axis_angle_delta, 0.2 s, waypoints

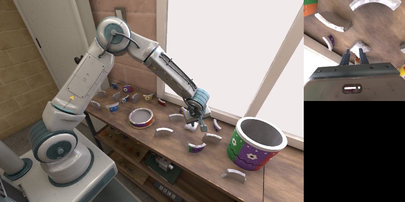R 550 -308 70, 40 2 -92, -67 69 -28, 28. Camera 35 -432 579, 63 50 -60, 61 -80 -2

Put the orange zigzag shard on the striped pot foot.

position: -3.3 1.9 -0.5; rotation: -0.42 -0.43 0.80 32.4
